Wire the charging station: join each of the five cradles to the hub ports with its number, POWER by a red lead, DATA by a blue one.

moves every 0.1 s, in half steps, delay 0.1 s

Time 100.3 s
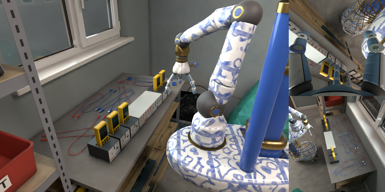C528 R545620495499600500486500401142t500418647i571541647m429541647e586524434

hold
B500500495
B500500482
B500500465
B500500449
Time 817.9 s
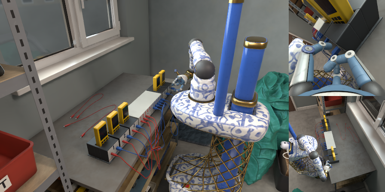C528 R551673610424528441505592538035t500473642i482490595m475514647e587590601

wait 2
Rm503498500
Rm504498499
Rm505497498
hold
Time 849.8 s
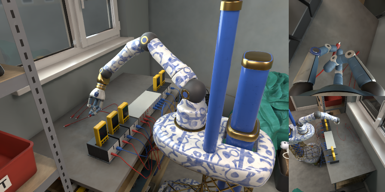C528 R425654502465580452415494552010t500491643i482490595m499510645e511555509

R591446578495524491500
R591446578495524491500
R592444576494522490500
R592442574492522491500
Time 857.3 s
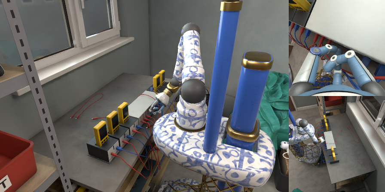C528 R506673521433568470537565566007t500492641i482490595m498504644e559553520

Rm498498500
hold
hold
R510490502
R522476505
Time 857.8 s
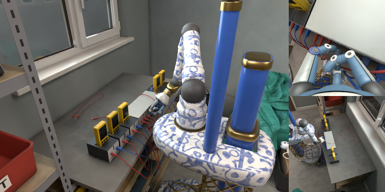C528 R506673521433568470537565566007t500491641i482490595m497504644e559552520

R536458508
R546442513
R547428515
R544422515
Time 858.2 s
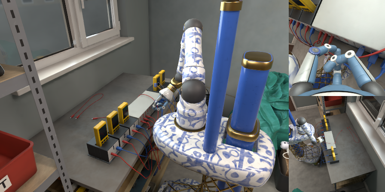C528 R515663523433568470537565566007t500491641i482490595m497504644e561543511

R536428514
R526440512
R519454510
R514466507
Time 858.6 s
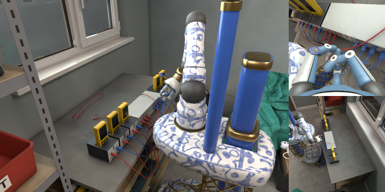C528 R522648525433569471537565567007t500491641i482490595m497504644e561536502

R507480505
hold
hold
R500500500
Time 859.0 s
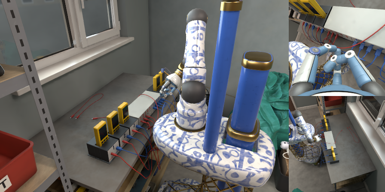C528 R523645526433568470537565566007t500491641i482490595m497504644e561535500

hold
Rt500501500i501500502m498499501
Rt500490505i507504522m486505506
Rt500471510i529517546m471514509
Rt500445508i565538552m446530505
Rt500443502i576544532m448530499
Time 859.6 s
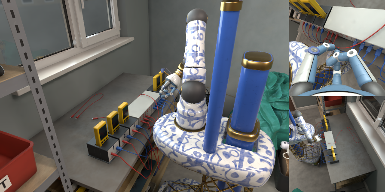C528 R523645526433568470537565566023t500472650i495497628m479512652e561535500

Rt500465498i562536508m464521496
Rt500478494i534520495m479512493
Rt500489496i516509495
hold
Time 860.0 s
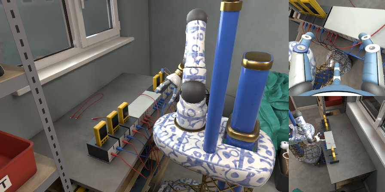C528 R523645526433568470537565566138t500423648i566538649m433539649e561535500

R500500503503496497500t500505500i499500499m501499499
R495502512510490494500t500512500i493496499m507496500
R489502520522480489500t500515500i491495500m510494500
R484504530534470484500i491495499m510495499
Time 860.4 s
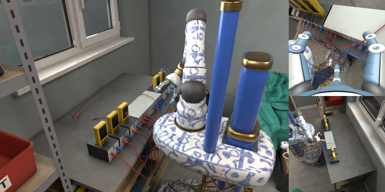C528 R523645528437572470535560572132t500428647i564537647m435537647e558534499

R480506538543464479500t500506500i491495500m509495500
R480510541547462478500t500503500i491495500m510494500
R481512543551460480500t500503500i490494500m510494500
R481516543554460483500t500505500i491494500m510494500
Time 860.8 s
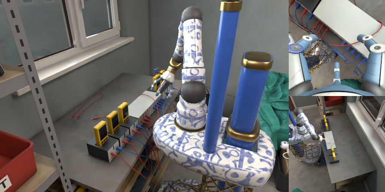C528 R519647537456588482519529594108t500437647i553531647m447531647e552531495

R481518540552462487500t500507500i491494500m510494500
R485516531545470491500t500508500i490494500m510494500
R490514525536478493500t500508500i490494498m510494496
R492510518526484496500t500508500i490494494m510494492
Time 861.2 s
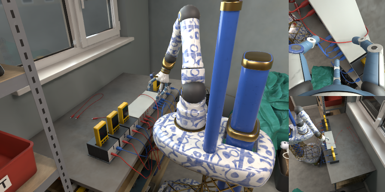C528 R516651545467594504494494600085t500445647i542524647m459524647e550530493

R495508512517488498500t500508500i489494489m511494488
R497504505509494498500t500509498i489494488m510494490
Rt500511493i491495492m510494494
Rt500512489i491495496m509495497
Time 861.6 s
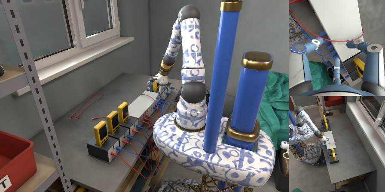C528 R515653548468594512486483598056t500456646i528516635m473516634e550530493

Rt500512488i492495499m506497499
Rt500511492i495497499m505497499
Rt500508496i495497499m505497499
Rt500506499i496498500m504497500
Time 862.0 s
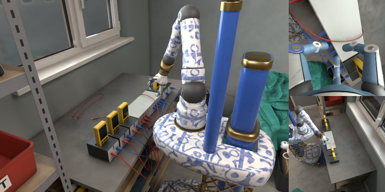C528 R515653548468594512486483598034t500471633i520511633m480511633e550530493

Rt500505500
Rt500505500i498499500
Rt500506500m501500500
Rt500503498i496498497m504498497
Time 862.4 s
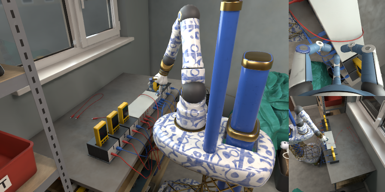C528 R515653548468594512487483598024t500477633i516509633m484509633e550530493

Rt500501500i499500500m501500500
R498502501500502500500t500501499i498499499m502499499
R493510504500508500500t500505498i494496497m506497497
R484520506500516500500t500502501i502501501m498501501
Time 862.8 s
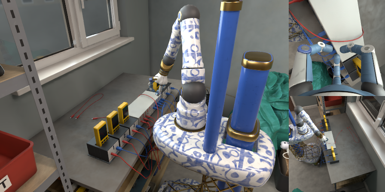C528 R515653548468594512488483598019t500480632i514508632m486508632e549530494

R478526508500520500500i503501501
R478528508500520500500m496502502
R484530506500516500500i502501501
R490528503500510500500
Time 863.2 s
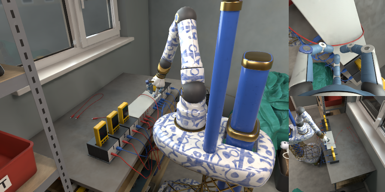C528 R510659550470594516502483599020t500482633i516509632m485509632e546533499

R494524502
R498518501501502502500
R500514500
R500508500
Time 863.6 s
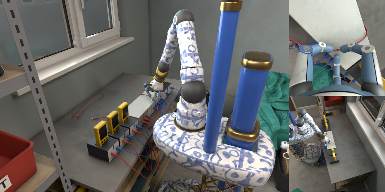C528 R509664550471594518505483598021t500482633i516509632m484509632e547536503

R500504500
hold
hold
hold
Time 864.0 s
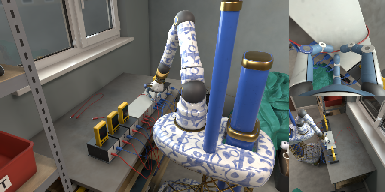C528 R510665550471594518505483598020t500482633i516509632m485509632e547536503

hold
R500502500
hold
R500502500
hold
R500502500t500499500
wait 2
Rt500501500i499500500m500500501
R500502500t500504500i496498500m503498501
R500504500
Rt500504500i496498500m504498500
Rt500504501i496498500m503498501
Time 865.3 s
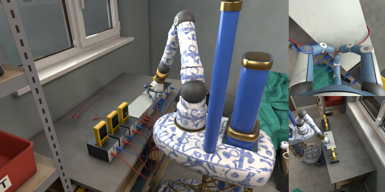C528 R510665550471594518505483598013t500486632i513507633m488507632e547537504

Ri496498500m503498501
Rt500503501i496497500m503498501
Rt500504501i496497500m503497501
Rt500504500i495497499m504497500
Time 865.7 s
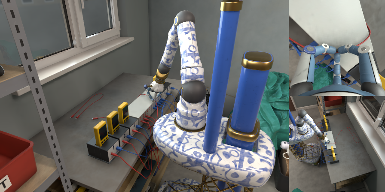C528 R510665550471594518505483598005t500489633i510505633m491506633e547537504

Rt500505500i494497499m504497500
Rt500500499i494497498m500499499
Rt500502498i496498497m502497498
Rt500510493i486492488m513491490
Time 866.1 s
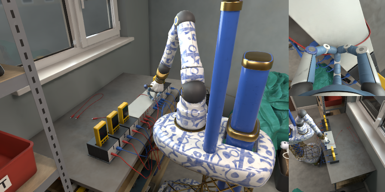C528 R510665550471594518505483598003t500491633i508504635m492506633e547536504

Rt500517487i478488477m521487480
Rt500520484i474486471m525485474
hold
R499502498
